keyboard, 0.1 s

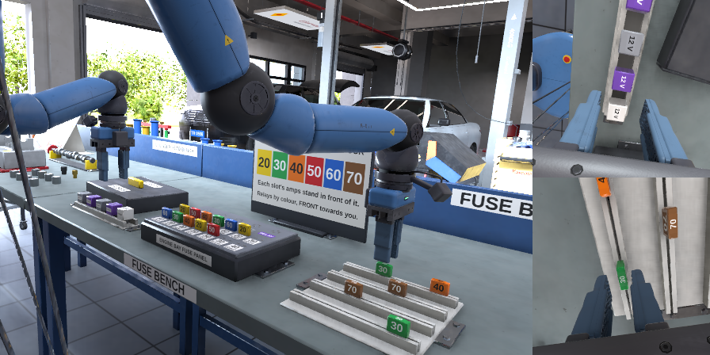R 234 253 696, 0 100 0, -65 0 -76, 24. L -382 193 1004, 0 100 0, 65 0 76, 44. Base. Camera 1176, 1 18 98, 100 -5 0

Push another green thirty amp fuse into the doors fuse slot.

R> a1 f7
